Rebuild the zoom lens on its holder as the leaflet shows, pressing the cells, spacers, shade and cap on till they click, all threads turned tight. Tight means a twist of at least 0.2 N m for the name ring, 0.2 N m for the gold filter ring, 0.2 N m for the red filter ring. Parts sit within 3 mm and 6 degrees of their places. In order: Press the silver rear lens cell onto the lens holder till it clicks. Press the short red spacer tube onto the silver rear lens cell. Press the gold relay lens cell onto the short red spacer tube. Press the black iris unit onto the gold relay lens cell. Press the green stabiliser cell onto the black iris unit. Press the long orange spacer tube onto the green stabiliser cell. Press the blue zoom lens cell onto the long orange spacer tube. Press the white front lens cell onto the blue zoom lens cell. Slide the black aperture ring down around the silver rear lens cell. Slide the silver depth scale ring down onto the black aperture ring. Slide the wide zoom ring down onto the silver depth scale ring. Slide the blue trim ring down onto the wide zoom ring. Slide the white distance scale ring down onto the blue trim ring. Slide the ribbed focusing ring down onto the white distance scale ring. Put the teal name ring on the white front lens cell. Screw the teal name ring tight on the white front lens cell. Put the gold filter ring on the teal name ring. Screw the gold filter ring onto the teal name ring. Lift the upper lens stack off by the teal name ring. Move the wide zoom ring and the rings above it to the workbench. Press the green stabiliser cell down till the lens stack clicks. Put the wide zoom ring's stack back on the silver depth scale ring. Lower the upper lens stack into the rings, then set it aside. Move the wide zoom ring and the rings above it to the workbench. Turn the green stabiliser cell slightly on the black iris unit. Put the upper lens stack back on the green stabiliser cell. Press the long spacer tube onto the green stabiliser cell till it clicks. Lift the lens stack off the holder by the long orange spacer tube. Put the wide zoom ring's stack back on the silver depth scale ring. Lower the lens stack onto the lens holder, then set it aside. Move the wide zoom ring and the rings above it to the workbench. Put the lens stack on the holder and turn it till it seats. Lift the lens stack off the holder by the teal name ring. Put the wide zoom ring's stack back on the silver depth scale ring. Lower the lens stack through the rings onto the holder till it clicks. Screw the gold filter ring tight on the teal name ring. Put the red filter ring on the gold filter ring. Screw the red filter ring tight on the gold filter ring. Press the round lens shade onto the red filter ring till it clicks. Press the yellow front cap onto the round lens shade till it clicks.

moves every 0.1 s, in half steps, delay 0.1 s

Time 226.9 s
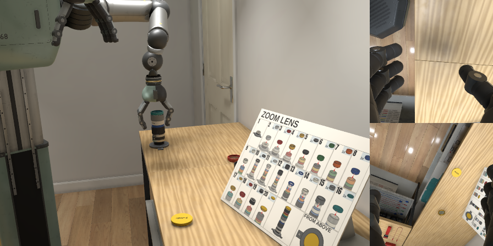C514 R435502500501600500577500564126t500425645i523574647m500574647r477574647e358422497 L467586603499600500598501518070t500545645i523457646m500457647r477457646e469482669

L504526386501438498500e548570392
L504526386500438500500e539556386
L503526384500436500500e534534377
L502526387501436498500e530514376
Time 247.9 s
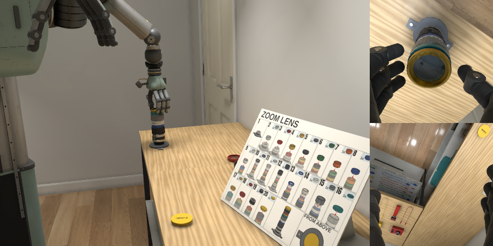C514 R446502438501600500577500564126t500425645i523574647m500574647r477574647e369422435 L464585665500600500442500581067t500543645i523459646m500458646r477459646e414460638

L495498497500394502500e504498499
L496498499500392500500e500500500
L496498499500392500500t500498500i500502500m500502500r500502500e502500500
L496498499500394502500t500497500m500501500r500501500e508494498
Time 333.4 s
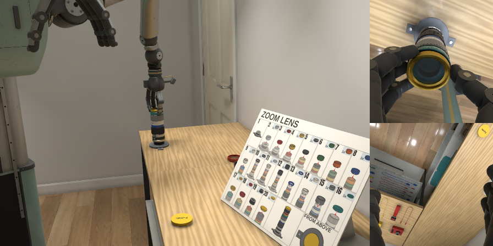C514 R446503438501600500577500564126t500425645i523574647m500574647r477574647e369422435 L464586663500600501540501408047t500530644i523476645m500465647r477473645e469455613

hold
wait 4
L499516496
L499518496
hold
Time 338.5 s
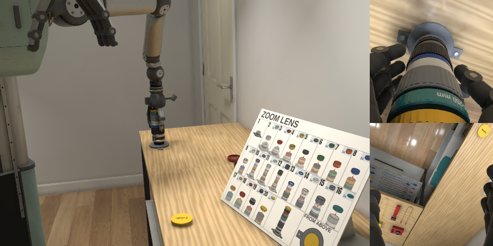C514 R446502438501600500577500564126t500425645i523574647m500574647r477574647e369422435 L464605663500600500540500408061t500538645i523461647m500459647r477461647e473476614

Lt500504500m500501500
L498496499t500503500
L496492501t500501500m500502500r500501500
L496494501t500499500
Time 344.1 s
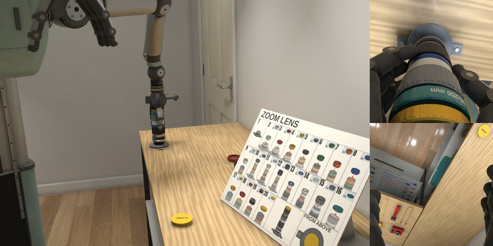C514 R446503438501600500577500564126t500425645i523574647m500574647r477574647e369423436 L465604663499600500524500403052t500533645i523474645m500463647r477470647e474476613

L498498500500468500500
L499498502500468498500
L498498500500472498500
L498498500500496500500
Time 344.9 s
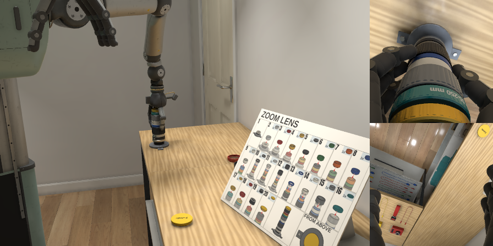C514 R446503438501600500577500564126t500425645i523574647m500574647r477574647e369423436 L465604663499600500540500408052t500533645i523474645m500463647r477470647e474476613

hold
hold
L496498499
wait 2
L496498501i500501500
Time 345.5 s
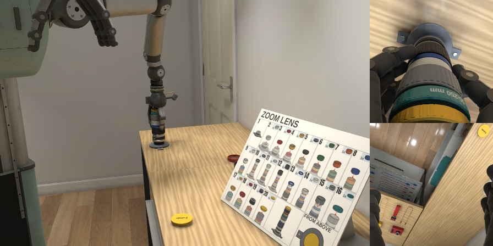C514 R446503438501600500577500564126t500425645i523574647m500574647r477574647e369423436 L465604663499600500540500408052t500533645i523474646m500463647r477470647e474476613

hold
hold
hold
L496498499
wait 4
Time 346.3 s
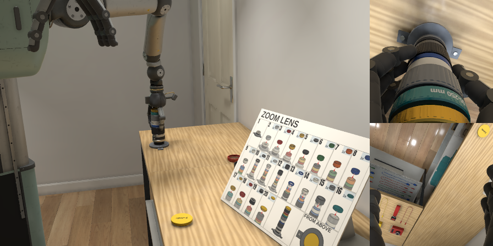C514 R446503438501600500577500564126t500425645i523574647m500574647r477574647e369423436 L464604663499600500540500408052t500533645i523474646m500463647r477470647e474476613

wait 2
L496498501
hold
L496498499
hold
L496498501
hold
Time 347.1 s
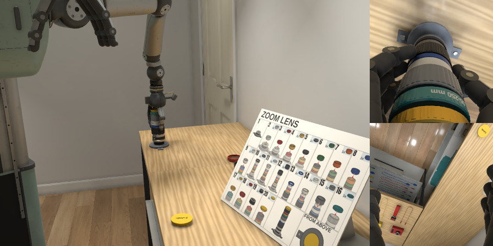C514 R446503438501600500577500564126t500425645i523574647m500574647r477574647e369423436 L464604663500600500540500408052t500533645i523474646m500463647r477470647e474476613

hold
hold
L496498499
hold
hold
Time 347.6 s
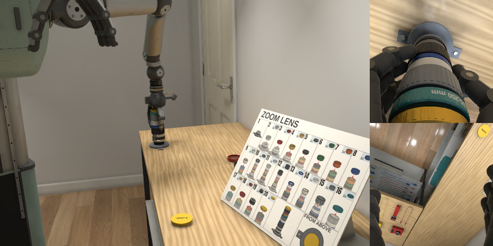C514 R446503438501600500577500564126t500425645i523574647m500574647r477574647e369423436 L464604663500600500540500408052t500533645i523474646m500463647r477470647e474476613

L496498501
hold
hold
L494498499
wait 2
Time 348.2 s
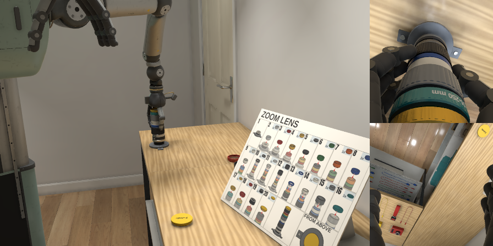C514 R446503438501600500577500564126t500425645i523574647m500574647r477574647e369423436 L464604663500600500540500408052t500533645i523474646m500463647r477470647e474476613

hold
hold
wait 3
L494498499
hold
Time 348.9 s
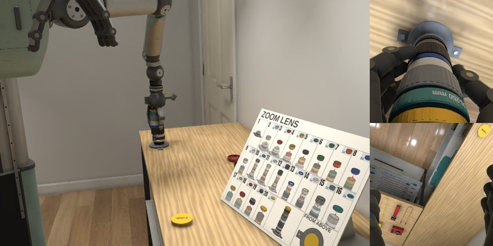C514 R446503438501600500577500564126t500425645i523574647m500574647r477574647e369423436 L464604663500600500540500408052t500533645i523474646m500463647r477470647e474476613

hold
hold
hold
hold
L496498501500512500500
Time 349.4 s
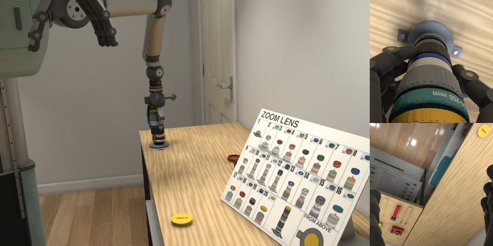C514 R446503438500600500577500564126t500425645i523574647m500574647r477574647e369423436 L464604663500600500540500408052t500533645i523474646m500463647r477470647e474476613

L496498501500522500500
L494498499500520500500
L494498499500512500500
L496498501500496500500
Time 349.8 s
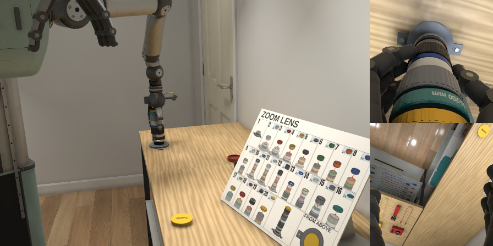C514 R446503438501600500577500564126t500425645i523574647m500574647r477574647e369423436 L463604663500600500529500404052t500533645i523474646m500463647r477470647e474476613

L496498501500482500500
L496498501500480502500
L496498501500486502500
hold
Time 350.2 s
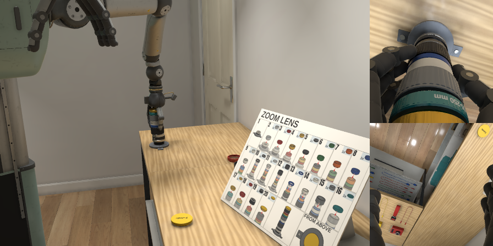C514 R446503438501600500577500564126t500425645i523574647m500574647r477574647e369423436 L463604663500600500539500408052t500533645i523474646m500463647r477470647e474476613

hold
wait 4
L498498500
hold
L500498500
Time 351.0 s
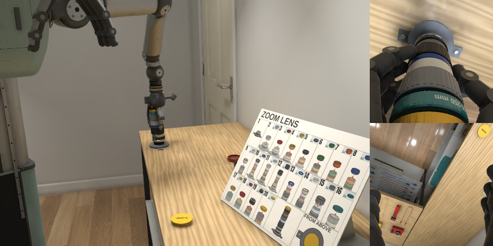C514 R446503438501600500577500564126t500425645i523574647m500574647r477574647e369423436 L464604663499600500540500408052t500533645i523474646m500463647r477470647e474476613

hold
L500498500
L500498500
hold
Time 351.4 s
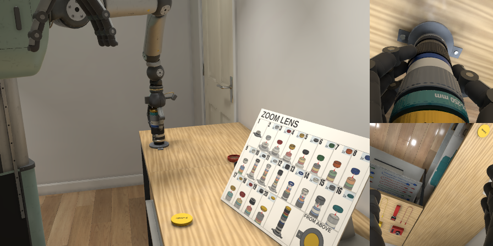C514 R446503438501600500577500564126t500425645i523574647m500574647r477574647e369423436 L464604663499600500540500408052t500533645i523474646m500463647r477470647e474476613

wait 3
Lm500511498
hold
hold
Lt500493499i500501500m500505499r500504499
Lt500499500i500500501m500500501r500500501
Lt500501500i500499500m500499500r500499500
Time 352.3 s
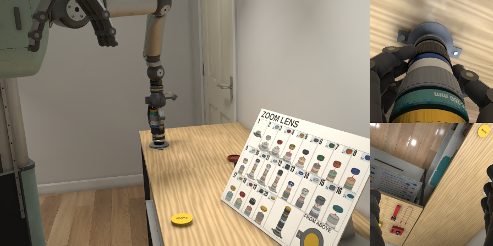C514 R446503438501600500577500564126t500425645i523574647m500574647r477574647e369423436 L464604663499600500540500408053t500533645i523474646m500463647r477470647e474476613

L498498500
Lt500501500i500498500m500499500r500499500
Lt500501500i500498500m500499500r500499500
Lt500505500i500494500m500495500r500495500
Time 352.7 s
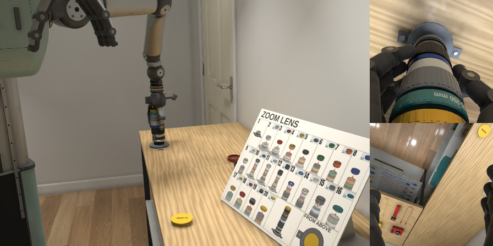C514 R446503438501600500577500564126t500425645i523574647m500574647r477574647e369423436 L464604663499600500540500408056t500535645i523472646m500461647r477468647e474476613

Lt500508499i500489500m500492499r500491499
Lt500506500m500492499
Li500493500m500494499r500496499
Lt500501500m500499500r500499500
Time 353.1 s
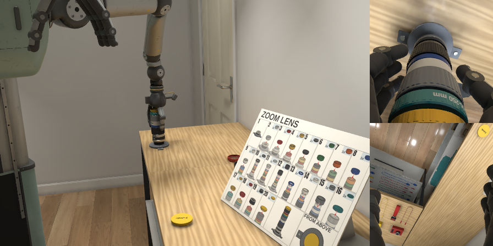C514 R446503438501600500577500564126t500425645i523574647m500574647r477574647e369423436 L464604663499600500540500408070t500541645i523463646m500454646r477460646e474476613

Lm500502500
Lt500502500i500496500m500500501r500498500
L498494500r500498500
L498486499t500502500m500499500
L496476499
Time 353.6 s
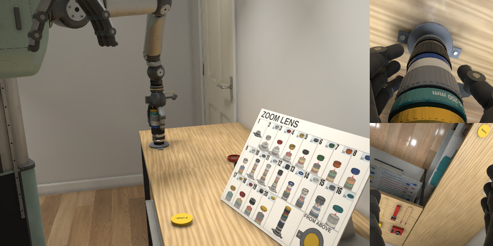C514 R446503438501600500577500564126t500425645i523574647m500574647r477574647e369423436 L464603663499600500540500408072t500543645i523458646m500453647r477458646e474475613

L496464501m500501499
L496454499m500502500
L498450500m500502500
L498450500m500503500
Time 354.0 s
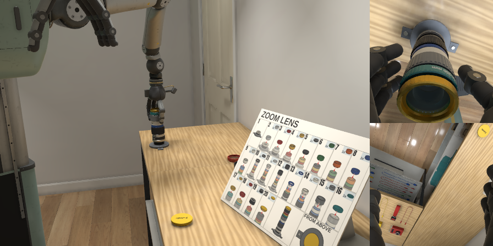C514 R446503438501600500577500564126t500425645i523574647m500574647r477574647e369423436 L464595663499600500540500408072t500544645i523458646m500454646r477458646e474469612

L498460499t500499500i500501500m500503500r500501500
L496474499t500498500m500501500e496478499
L496486501t500494500i500503500m500502500r500503500
Lt500499500i500500501m500501500r500500501
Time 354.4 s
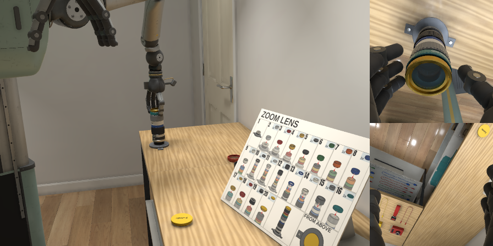C514 R446502438501600500577500564126t500425645i523574647m500574647r477574647e369423436 L464588663499600500540500408069t500543645i523458646m500456646r477458646e474462610

Lt500501500i500500501m500502500
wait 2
L494498499t500499500r500500499
L492498500t500495499i500502499m500502500r500502499
L492498502t500499500r500501499
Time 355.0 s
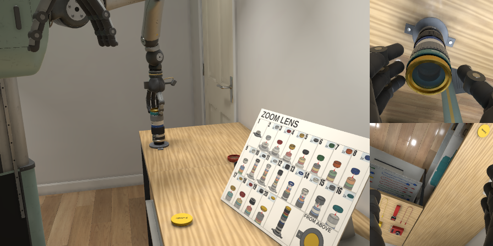C514 R446503438501600500577500564126t500425645i523574647m500574647r477574647e369423435 L464588663499600500540500408066t500542645i523458647m500458646r477458647e474461610

L494498501t500496500i500504500m500505500r500504500
Lt500494500i500507500m500507500r500507500
Lt500490500i500510500m500510500r500510500
Lt500490500i500511500m500511500r500511500
